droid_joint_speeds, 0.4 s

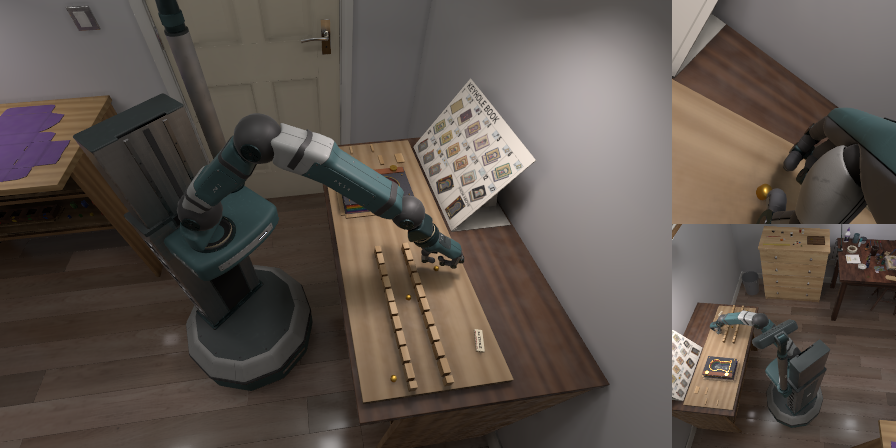R joints -27 34 88 21 0, 635 315 44, 0 0 -100, 89 46 0, 12, tips 17 27 106, 17 67 108, 6 43 74. Torso joints 486. Base. Camera 730 -228 811, -41 49 -77, 78 63 -2

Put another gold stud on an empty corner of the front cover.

[0.00, 0.08, 0.07, -0.17, 0.02, 0.87, 0.000, 0.000, 0.000, 0.000, 0.000, 0.000, 0.000, 0.000, 0.000, 0.000, 0.000, 0.000, 0.000]
